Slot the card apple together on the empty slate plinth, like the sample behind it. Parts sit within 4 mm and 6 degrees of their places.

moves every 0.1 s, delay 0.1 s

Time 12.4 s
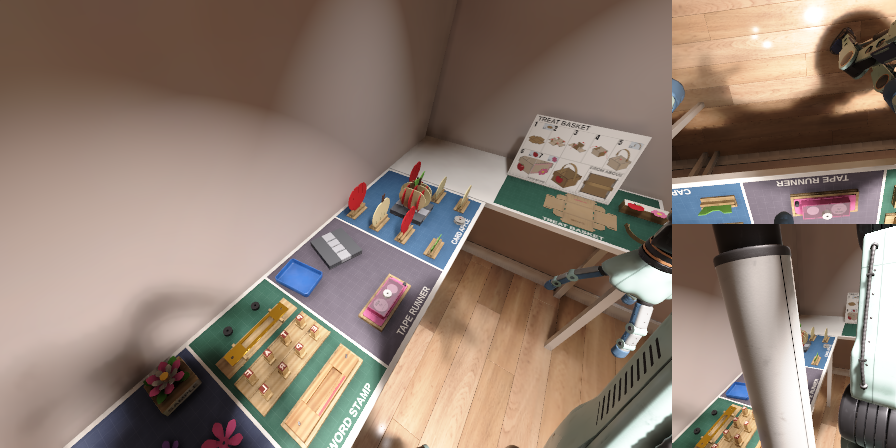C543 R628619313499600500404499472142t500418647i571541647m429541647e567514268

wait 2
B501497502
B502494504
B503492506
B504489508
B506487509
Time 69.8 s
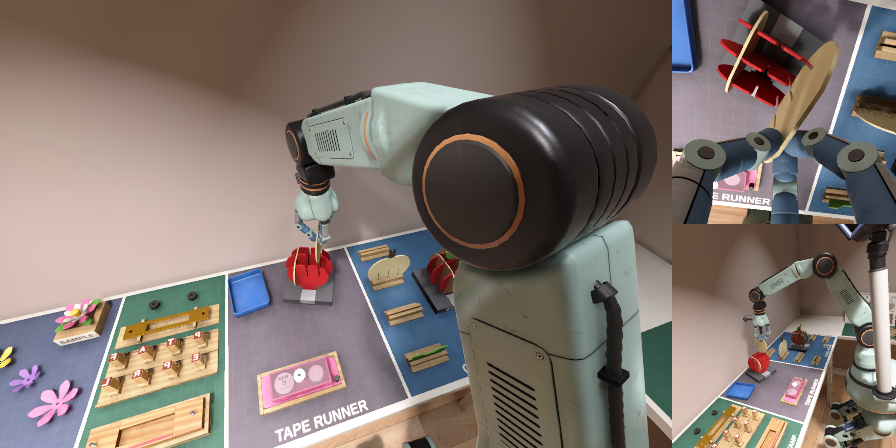C543 R489615358500600504600501494000t500490646i506504645m495504646e529523283

R500514500
R500518500
R500521500
R500522500
R500522500
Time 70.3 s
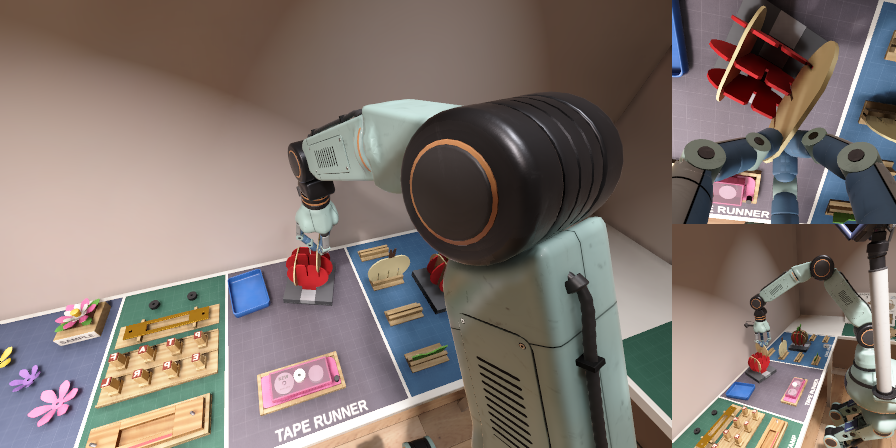C543 R489624358500600504600501494000t500490646i506504645m495504646e528525285

R500522500
R500522500
R500518500
R500513500
R500507500
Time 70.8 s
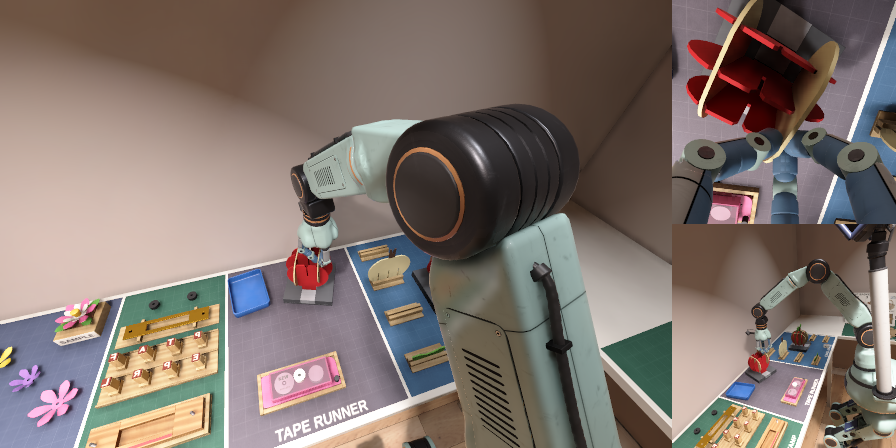C543 R489635358500600504600500494000t500490646i506504645m495504646e526528289

hold
R500500500
hold
Rt500510495i489493493m510493494
Rt500503498i496498498m503498498
Rt500499500i501500500m499500500
Rt500497500i503501500m497501500
Rt500495500i504502500m496502500
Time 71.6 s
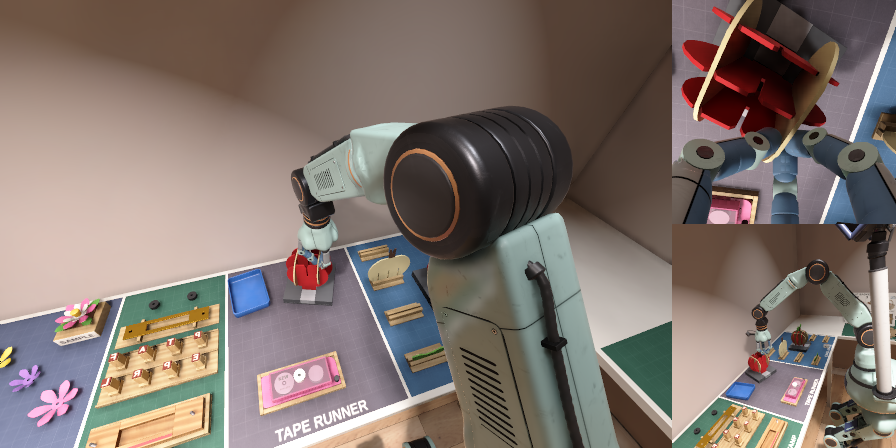C543 R489636358500600505600501494002t500489647i507505646m494505646e526528290

Rt500491500i508504500m491504500
Rt500493500m492504500
Rt500497500i506503501
hold
hold
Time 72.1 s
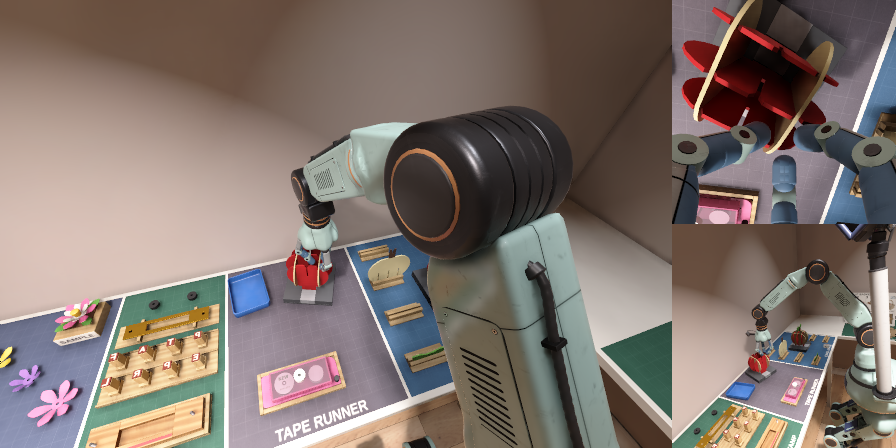C543 R489636358500600505600501494020t500480647i515509646m485509646e526528290

hold
Ri501500500
R500499500
R500497500
R500497500
R500498500
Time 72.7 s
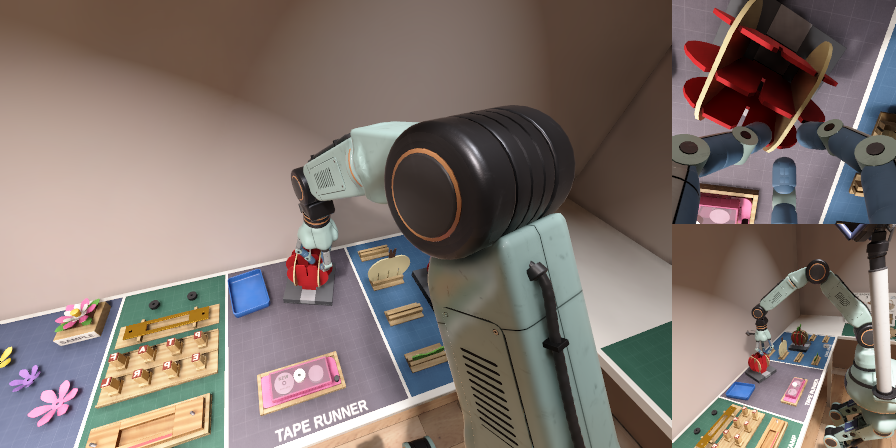C543 R489636358500600505600501494022t500481647i516510647m484509646e526528290

hold
hold
hold
R503494501500497500500
R507488501500493500500
R511490502500488500500
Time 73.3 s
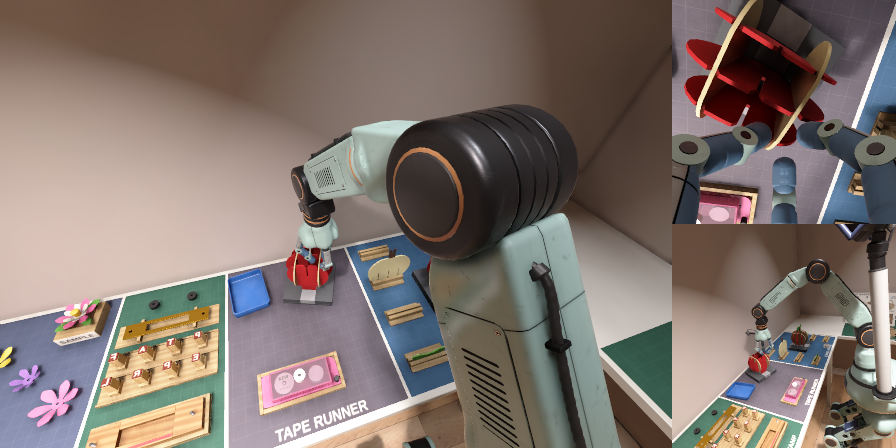C543 R490634358500600505600501496022t500481647i516510647m484509646e526528289

R515495503500484499500
R517496503499482499500
R518496503499482499500
R517497503500482499500
R517497503500482500500
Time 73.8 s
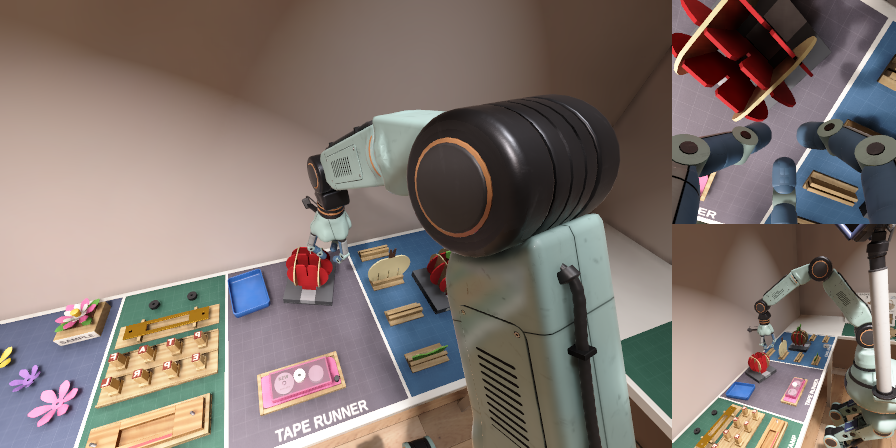C543 R497631359499600504597500525022t500481647i516510647m484509646e530526288

R517496504500482500500
R517496504500482499500
R517496503500482499500
R517497503500482499500
R517497503500482499500
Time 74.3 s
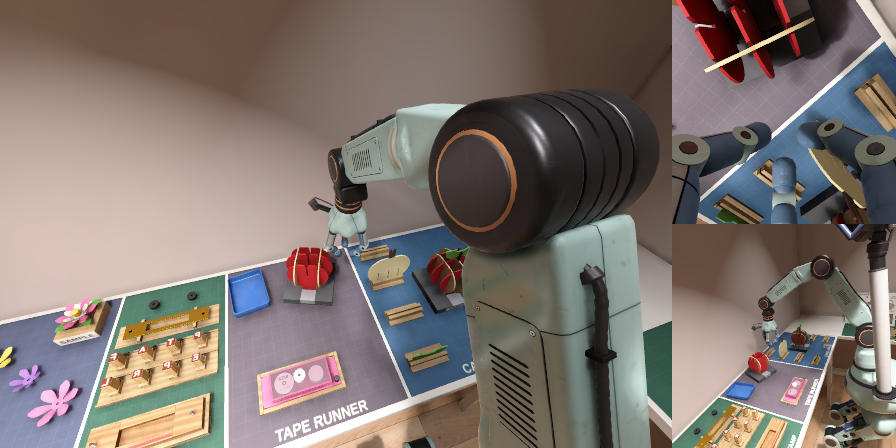C543 R507629361498600503583499556022t500481647i516510647m484509646e534524287

R517497503499482499500
R517496503499482499500
R517496504500482499500
R517496504500482500500
R517497503500482500500
